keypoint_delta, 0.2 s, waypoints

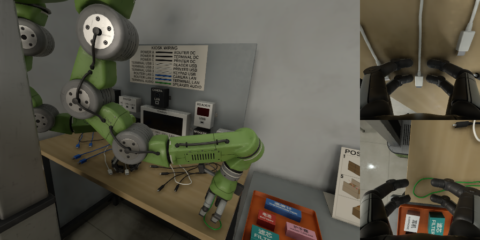R 120 428 467, -27 96 11, 36 -1 93, 40, tips 18 -28 131, 18 28 131, -18 28 131, -18 -28 130. L -228 489 754, 2 100 -4, 93 0 37, 24, tips 18 20 130, 18 -20 129, -18 -21 131, -18 21 131. Base. Camera 1336, 2 28 96, 100 -6 0

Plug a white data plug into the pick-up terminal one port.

R500500500499500496502500505t500500500i500500500m500500500r500500500 L499503500496499498505499501t501498501i500501501m500503500r500497500 B500500500
